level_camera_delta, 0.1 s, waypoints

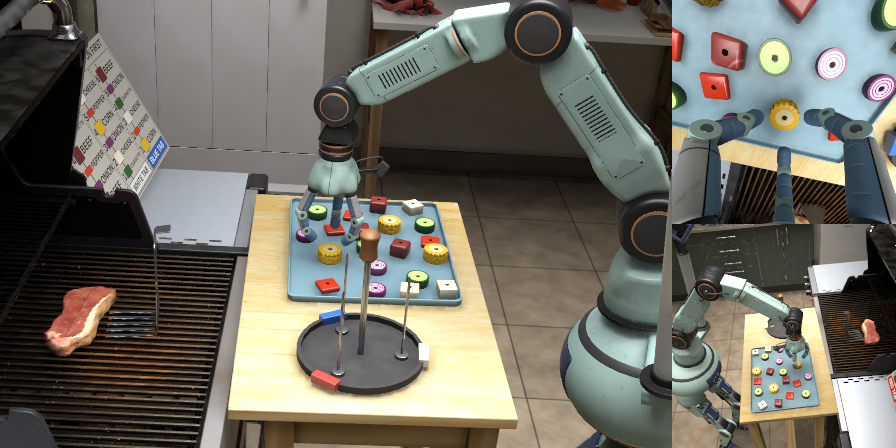R 38 824 1511, 0 100 0, -19 0 -98, 53, tips 0 -35 146, 30 17 147, -30 17 147. Base. Camera 1832, 3 47 88, 100 -6 0

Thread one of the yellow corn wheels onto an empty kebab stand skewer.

R499523499500501500501t500500500i500500500m500500500 B500500500
